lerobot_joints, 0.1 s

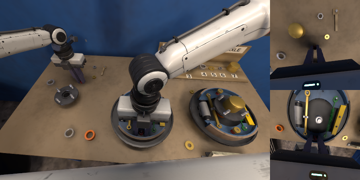R joints 108 17 -111 125 103 -66 110, 262 -36 87, -12 1 -99, -15 -99 0, 22. L joints 89 32 -108 65 97 -73 23, 577 257 17, 0 0 -100, -15 -99 0, 14. Torso joints 366. Base. Head -4 54. Camera 143 -5 505, 58 -4 -81, -7 -100 0
{"right_j1.pos": 107.6, "right_j2.pos": 17.3, "right_j3.pos": -110.9, "right_j4.pos": 125.2, "right_j5.pos": 102.6, "right_j6.pos": -65.7, "right_j7.pos": 109.5, "right_grip.pos": 17, "left_j1.pos": 89.1, "left_j2.pos": 32.5, "left_j3.pos": -107.8, "left_j4.pos": 65.2, "left_j5.pos": 97.1, "left_j6.pos": -73.2, "left_j7.pos": 23.1, "left_grip.pos": 11, "t1.pos": 366.1, "forward.pos": 0.0, "left.pos": 0.0, "turn_left.pos": 0.0, "pan.pos": -4.2, "tilt.pos": 54.3}

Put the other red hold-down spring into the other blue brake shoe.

{"right_j1.pos": 108.2, "right_j2.pos": 17.7, "right_j3.pos": -110.1, "right_j4.pos": 125.3, "right_j5.pos": 103.6, "right_j6.pos": -66.3, "right_j7.pos": 109.2, "right_grip.pos": 17, "left_j1.pos": 89.6, "left_j2.pos": 32.7, "left_j3.pos": -107.6, "left_j4.pos": 65.7, "left_j5.pos": 97.2, "left_j6.pos": -73.7, "left_j7.pos": 23.2, "left_grip.pos": 0, "t1.pos": 366.3, "forward.pos": 0.0, "left.pos": 0.0, "turn_left.pos": 0.0, "pan.pos": -4.3, "tilt.pos": 54.3}
